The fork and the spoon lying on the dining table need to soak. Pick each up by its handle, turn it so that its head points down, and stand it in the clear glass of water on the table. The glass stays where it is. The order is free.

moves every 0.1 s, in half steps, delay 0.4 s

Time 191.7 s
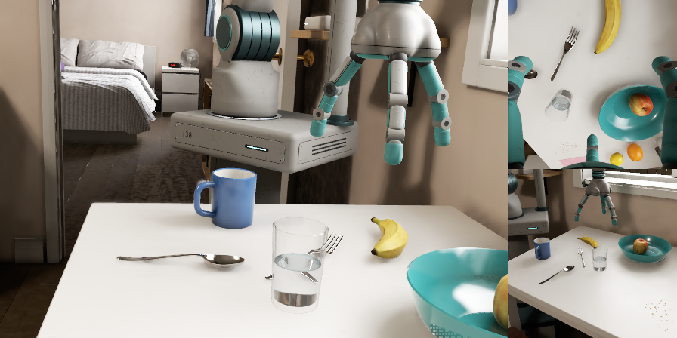C513 R548531448500600500581500441185t500394679i591553679m409553679e515418541

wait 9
R500500500500502500500t500501500i499500500m501500500
R496502499500510500500t500512500i490494500m510494500
R490504499500520500500
R484506500500528500500t500510499i491495499m509495499
R482508499500534500500t500507499i491495499m509495499
R482510499500538500500t500506500i490494500m510494500
R482510497500538500500t500506500i490494500m510494500
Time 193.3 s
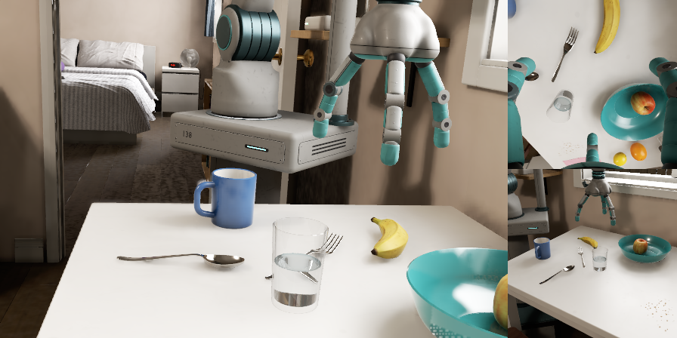C513 R547531448500600500578500437176t500402679i585549680m415549680e515418540

R482510497500538500500t500506500i489494500m511494500
R482510499500538500500t500507500i490494500m510494500
R482510499500536500500t500508500i490494500m510494500
R484510498498536500500t500509500i490494500m510494500
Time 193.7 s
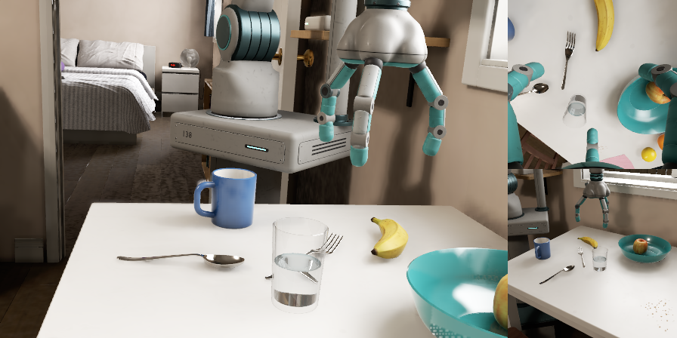C513 R543533448500600500559500419151t500412679i573542679m427542679e514418540

R484512498498538500500t500509500i490494500m510494500
R482512499500538500500t500509500i490494500m510494500
R482512499500538500500t500509500i490494500m510494500
R482512499500538500500t500509500i490494500m510494500
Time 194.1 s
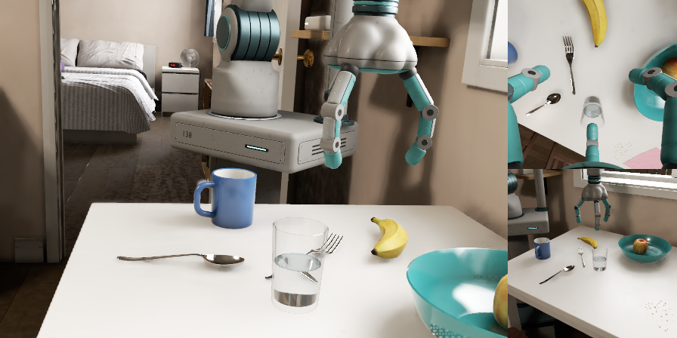C513 R540535447500600500534500406126t500421679i560535679m440535679e513418540

R484514500500536500500t500512500i490494499m510494499
R484514498500536500500t500512500i489494494m511494494
R484514498500538502500t500512500i490494489m510494489
R484512500498538502500t500512500i488493484m512493484
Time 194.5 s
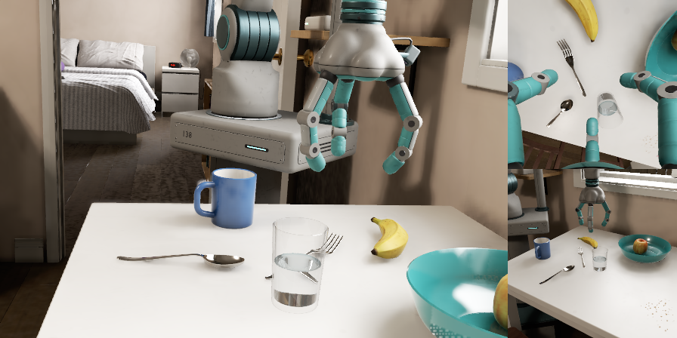C513 R536538447500600500505500400099t500433679i548528679m452528679e512418539

R484512500498536500500t500512494i490494488m510494488
R484512498498536500500t500512488i492496493m508496493
R484516500500538500500t500511485i498499498m502499498
R484516500500538500500t500512488i498499499m502499499
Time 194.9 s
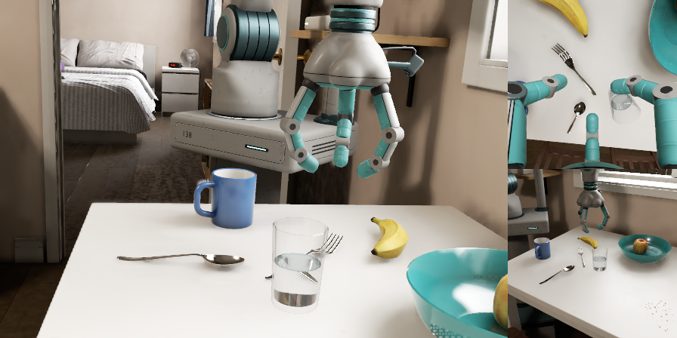C513 R532541447500600500476500403068t500448679i534520670m466520670e511419538

R484514500498538500500t500508497i497498499m503498499
R486514498498538500500t500502503i491495495m509495495
R486514498498536500500t500497502i499500500m501500500
R486516498500536500500t500500496
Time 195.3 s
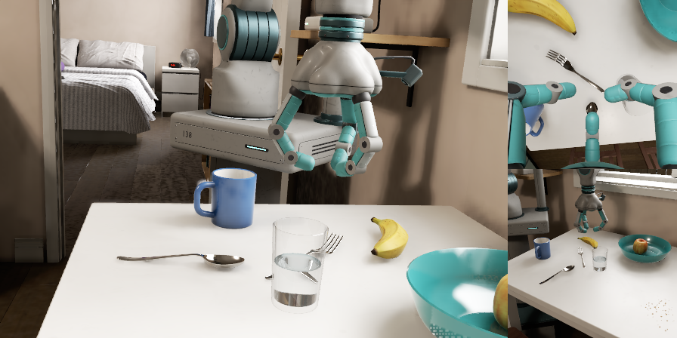C513 R529544446500600499450499413044t500465665i526515661m474515661e511419538

R486514498498538500500t500504496
R486516500498538500500i502501501m498501501
R488514500498538500500
R488516500498538500500
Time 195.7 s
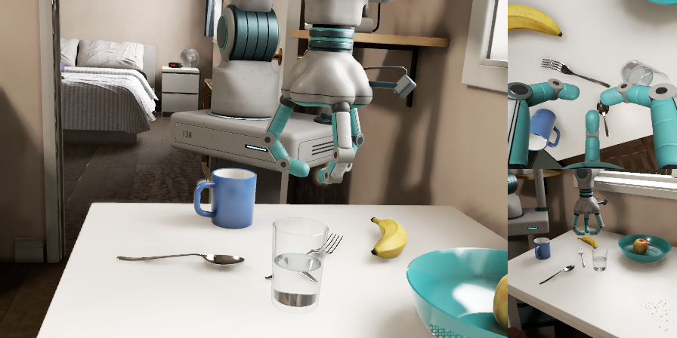C513 R525548446499600498425498434036t500468663i522513660m478513660e510420536

R488516500498536500500
R488516500498536498500
R488516498498538498500
R488516498498538500500
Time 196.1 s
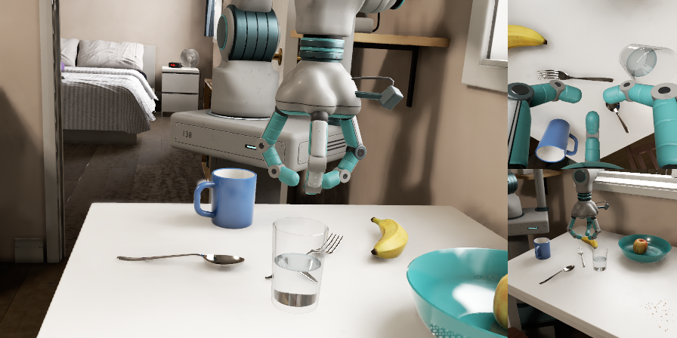C513 R523551446499600497411498455036t500472661i524514660m476514660e510420535

R490516499498538500500
R490516500498538500500
R490518500498536500500
R490518500498536498500
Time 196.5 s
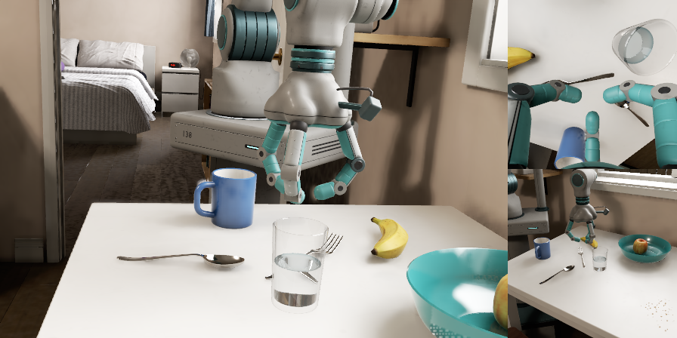C513 R520555445499600496401499486036t500472661i524514660m476514660e510421534

R492516499498538498500
R492516499498538500500
R492516499498536500500
R492516501496536497500
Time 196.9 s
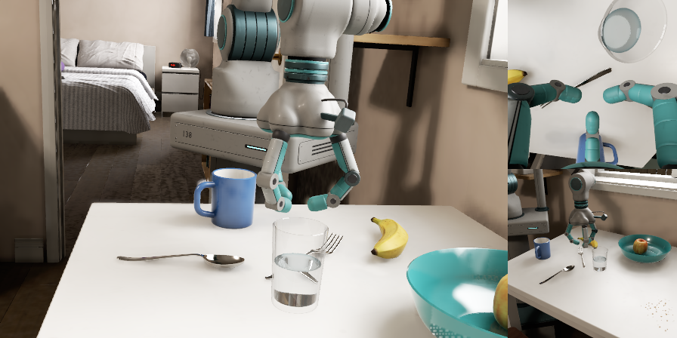C513 R518559445499600496401500514036t500472661i524514660m476514660e509422532

R492516499496538497500
R492516501498536498500
R494514501498530500500
R496510499498522500500
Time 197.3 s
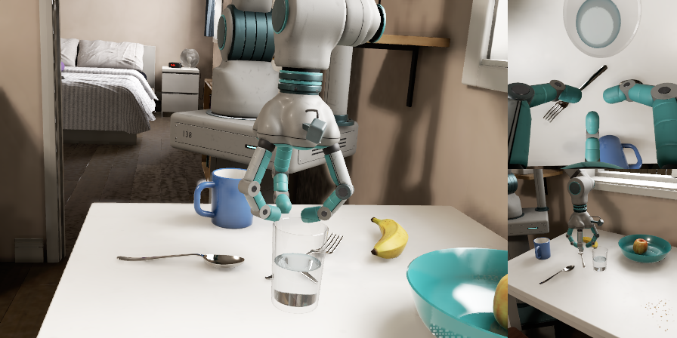C513 R516562445499600495408501538036t500472661i524514660m476514660e509423531

hold
hold
R500498500500500500500
hold
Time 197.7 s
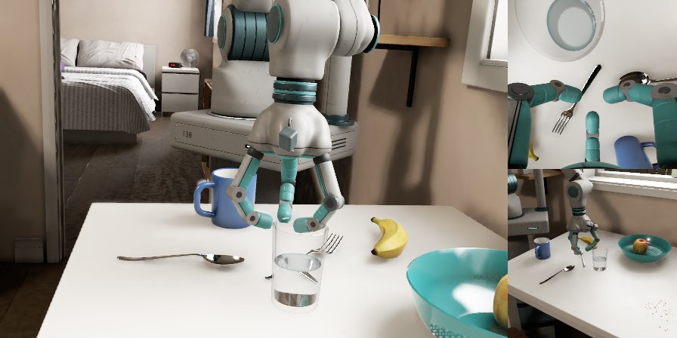C513 R515566445498600493420502560036t500472661i524514660m476514660e509424530

R500504500
R500522502
R502542502
R502552502
R502554502
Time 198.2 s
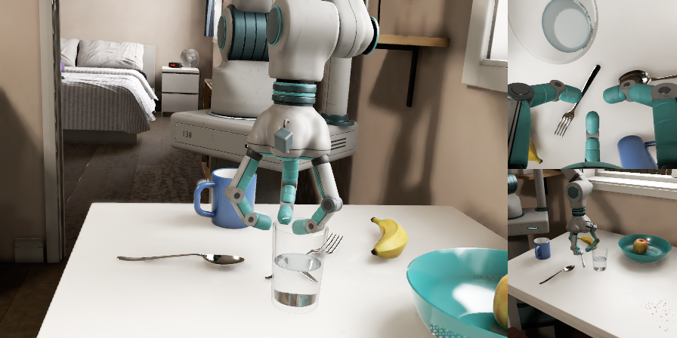C513 R514566445498600493422503562036t500472661i524514660m476514660e509424530

R500544500
R500534500
R500524500
R500518502
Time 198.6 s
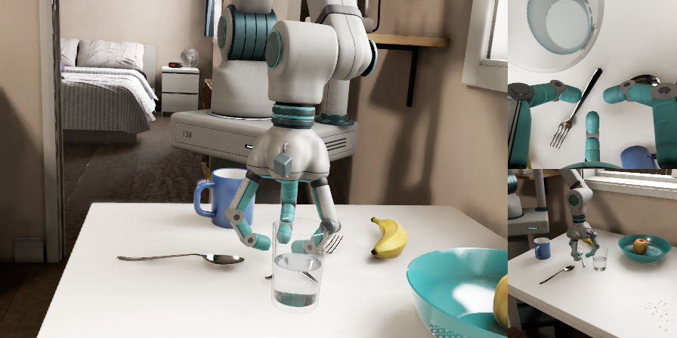C513 R515575445498600494422502562036t500472661i524514660m476514660e511428526

hold
hold
Rm499500502
hold
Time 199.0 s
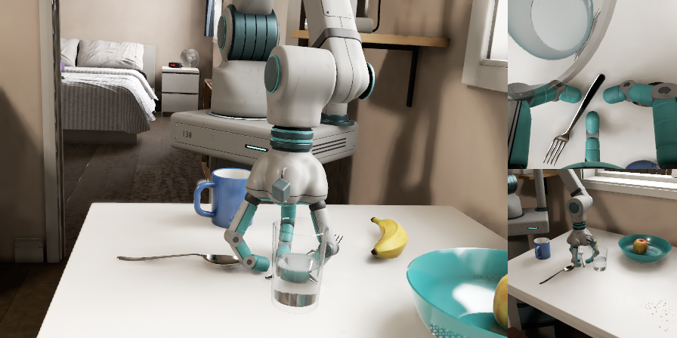C513 R515582445498600494422503562036t500472661i524514660m476514660e512432521

Rm499500503
Rm498500503
R500502500t500505499i496498500m502498502
Rm503498501
R500502498t500505500i496497500m503498501
Rt500504500i496497500m503498501
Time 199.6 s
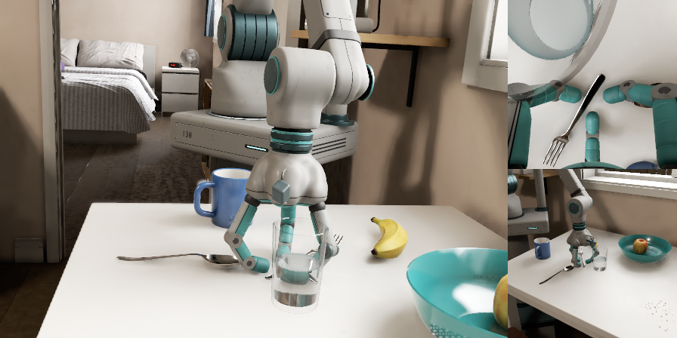C513 R515582446498600494422503562036t500472661i524514660m477514660e512432521

Rt500504500i496497500m503498501
Rt500504500i496498500m503498501
Rt500504500i496498500m503498501
Rt500504500i496498500m503498501
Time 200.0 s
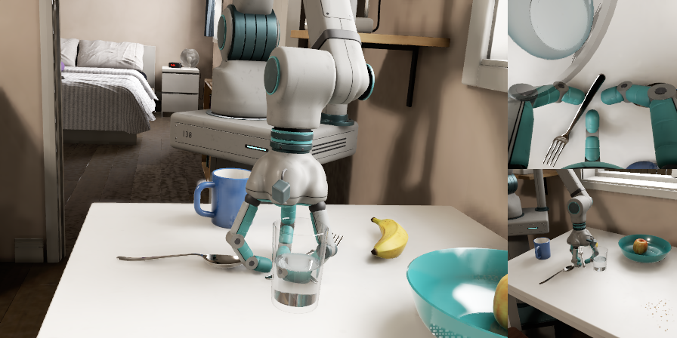C513 R515582445498600494422503562026t500478661i520512661m480512660e512432521

Rt500504500i496497500m503498501
Rt500499500i496497500m504498501
Ri495497499
R498502502i495496499m504497500
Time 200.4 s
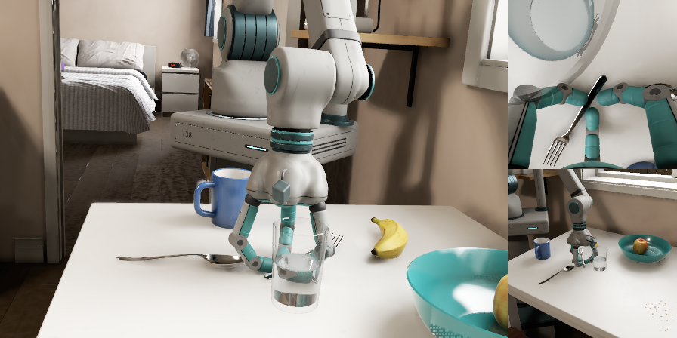C513 R515582445498600494422503562017t500482661i516509661m484509660e512432521

Ri495497499m504497500
Ri495497499m504497500
R500502500i496497500m504497500
Rm504497500
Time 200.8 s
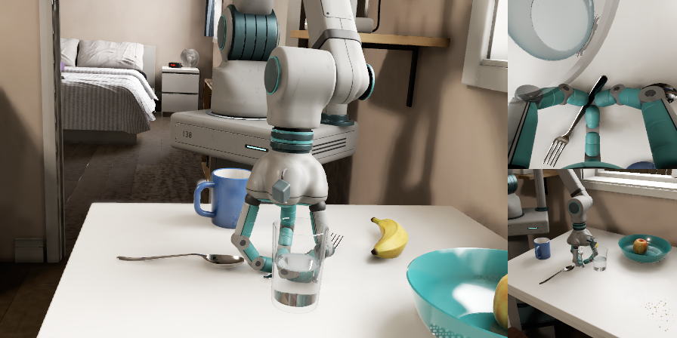C513 R515582445498600493422503562011t500482661i512507661m488508661e512432521

Rt500502499i498498498m502498498
Rt500504498i496497496m504498496
Rt500505497i495497495m504497496
hold
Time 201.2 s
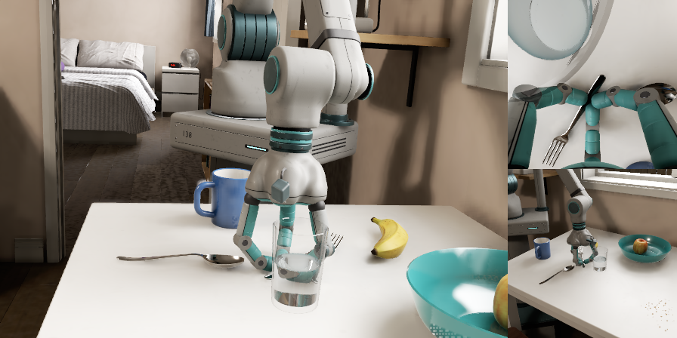C513 R515582445498600493422503562006t500481661i508505662m491505662e512432521

hold
R500496502
R500488502
R500474498i495496496m505497497
R500464498
R500456500494494497500t500504498m504498497
R498450502489486492500
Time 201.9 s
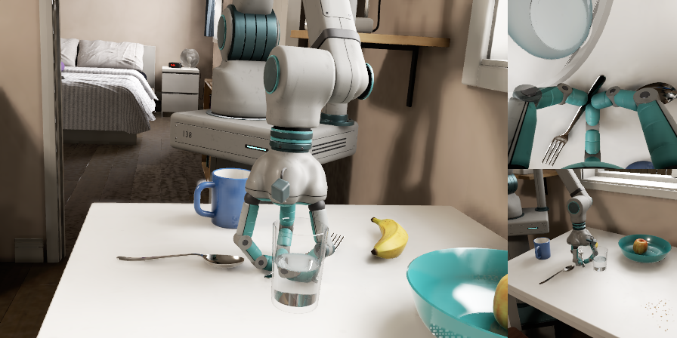C513 R515582446498600493422503562005t500482661i507505661m492505661e512432521

R498436498485480490500
R499426494483474489500
R502422488479474489500
R500424486479474489500
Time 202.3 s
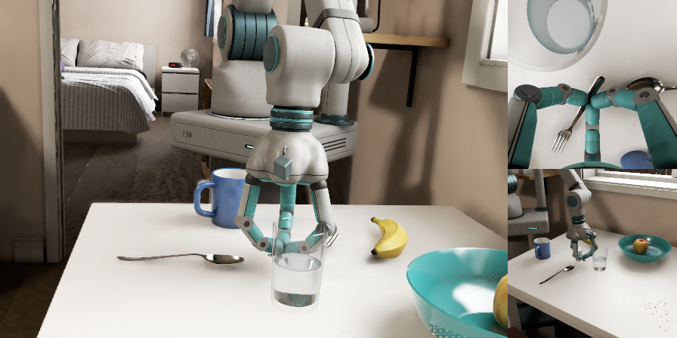C513 R515574445500600490420506559005t500482661i507505661m492505661e511428526

R500428484477474491500
R503430482477474491500
R503434478477474491500
R502438474477476492500
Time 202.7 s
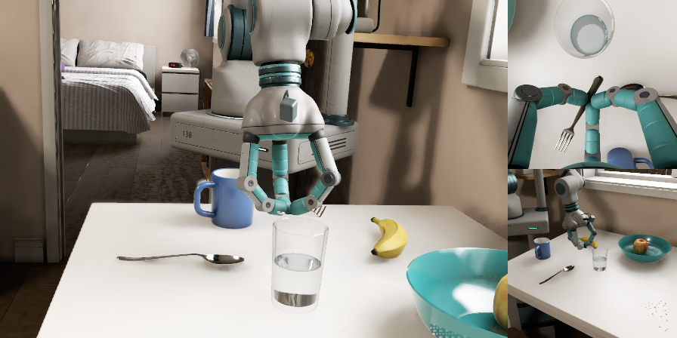C513 R515558443511597477411520542005t500482661i507505661m492505661e505420538

R502442472475476494500
R504444470475476494500
R505448468474476496500
R505452468472478496500
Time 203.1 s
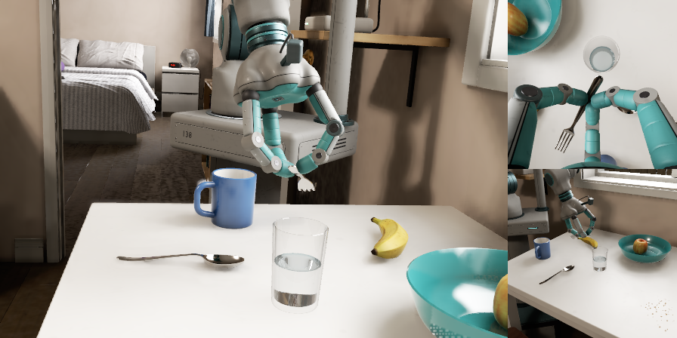C513 R516541438525589462407533516005t500482661i507504661m492505661e500415550

R505456468472478496500
R505460466470478496500
R503466464470478498500
R503470464470480500500
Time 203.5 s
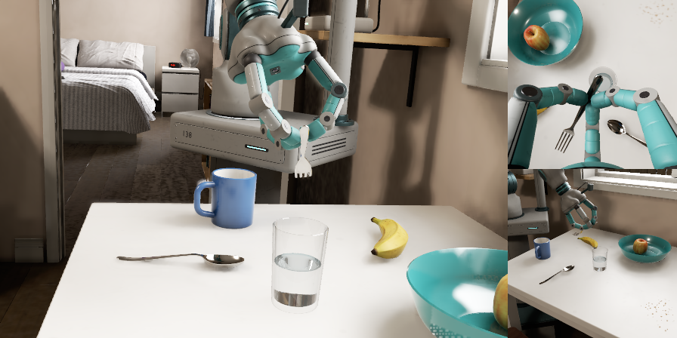C513 R517531431533581451407536496005t500482661i507504661m492505661e499414553

R505472464470482500500
R505476464468482499500
R505482466468482499500
R505486466466484499500
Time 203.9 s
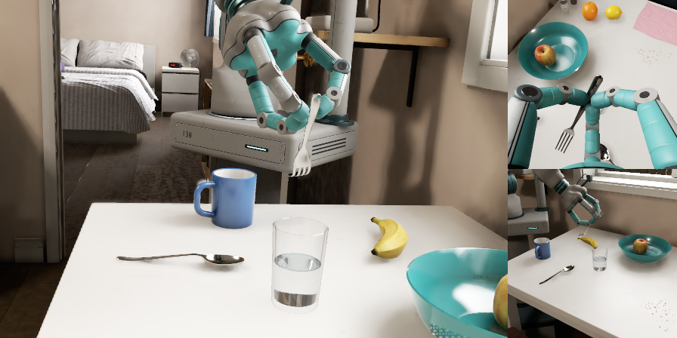C513 R519522423543568441410534473005t500482661i507504661m492505661e497416553

R505492468465486501500
R502496470467486501500
R504498476473490502500
R502502484480494501500
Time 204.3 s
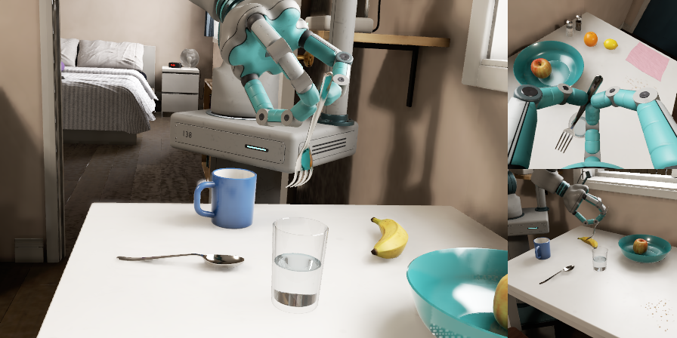C513 R520517415552553433415526455005t500482661i507504661m492505661e495420550

R501502492488496500500
hold
R500498500
hold
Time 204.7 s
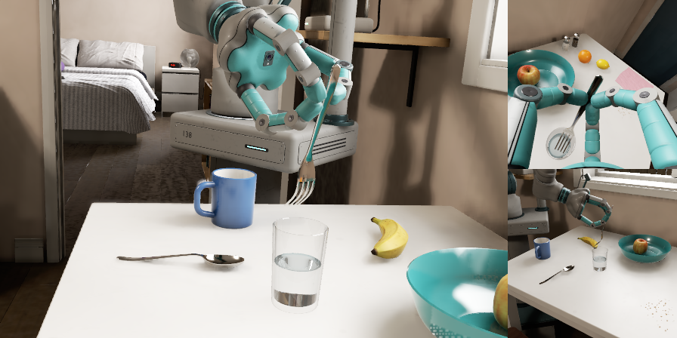C513 R521515409557538427418513444005t500482661i507504661m492505661e493425545

R500502500500500498500
R492516497505504493500
R487532494510506489500
R490546497
R496556501
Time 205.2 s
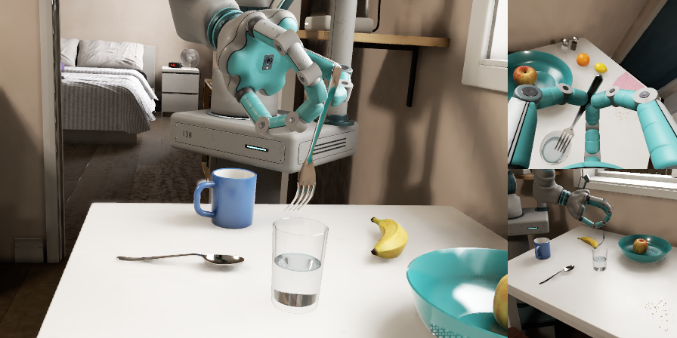C513 R521516408558536427419511442005t500482661i507504661m492505661e492427543

R498562502
R498566502e490524462
R499564504
R499558504
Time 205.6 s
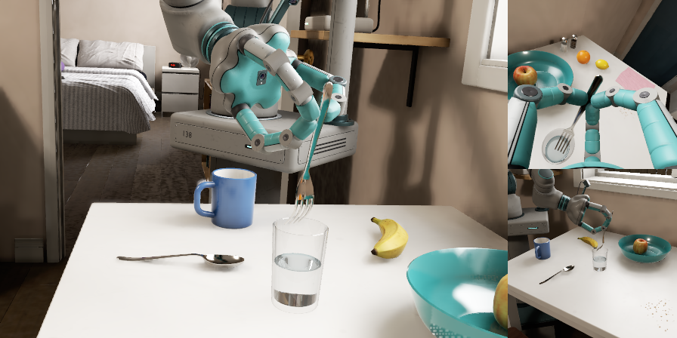C513 R519522407558536427419518445005t500482661i507504661m492505661e491429539

R500542502
R500528500500500498500
R500518500
R500512502
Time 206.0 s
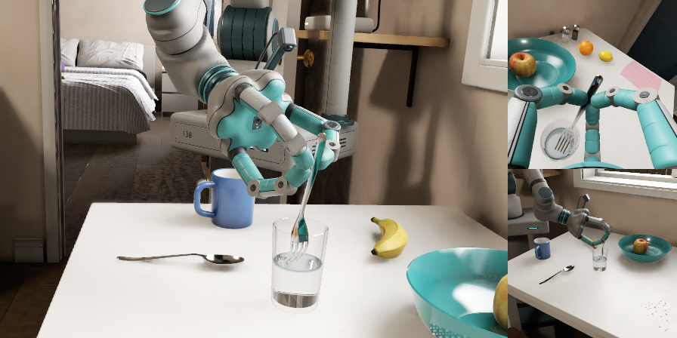C513 R519536408558536427419518445005t500482661i507504661m492505661e489434532

R498506500t500502498i499499498m500500498
Rt500498499i507504499m494503499
R500500500t500496499i511506500m490506500
Ri511506501m490505501
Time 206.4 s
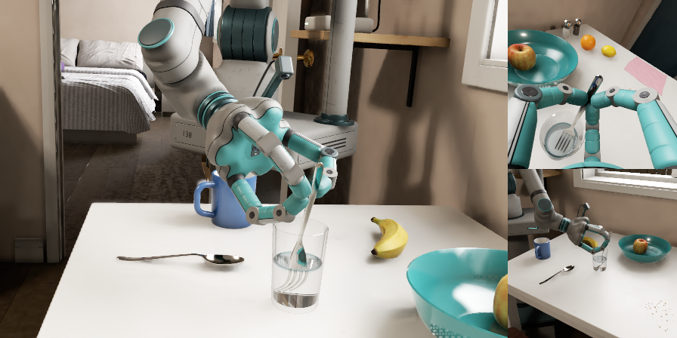C513 R519543408558536427419519445005t500482661i507504661m492505661e487438528

Ri507504501
hold
Rm499501500
hold
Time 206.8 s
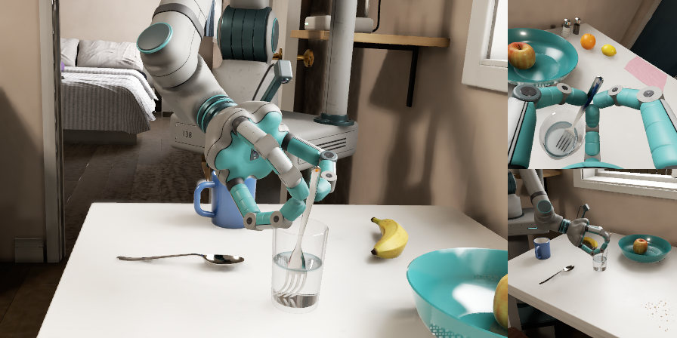C513 R519544408558536427419519445017t500479660i514508660m485509660e487439528

hold
R500496502t500499500i501501500m499501500
R493488509t500494500i505503500m495503500
R487480516
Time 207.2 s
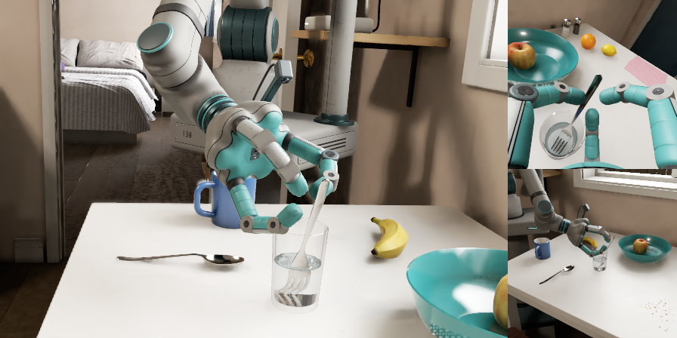C513 R519544408558536427419519445025t500478660i519511661m481511661e487439528

R488480514506502499500
R490484513517506496500
R488482512525508496500
R483482516531510495500
